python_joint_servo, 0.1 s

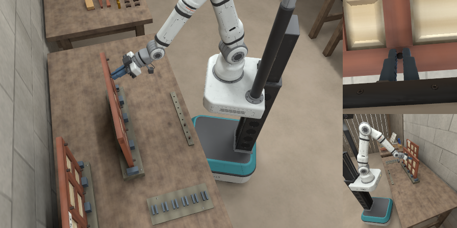R joints -26 15 130 1 -27 -1, 581 248 313, 80 37 -47, -42 91 0, 9. Torso joints 551. Base. Camera 177 1111 1334, 9 -56 -82, -99 -16 0
arm.servo_j([-0.448, 0.253, 2.277, 0.018, -0.472, -0.012])
arm.gripper.move(0.009)
torso.move(0.551)
base.move(0.000, 0.000, 0.000)

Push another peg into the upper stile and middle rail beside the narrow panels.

arm.servo_j([-0.446, 0.261, 2.265, 0.016, -0.468, -0.011])
arm.gripper.move(0.000)
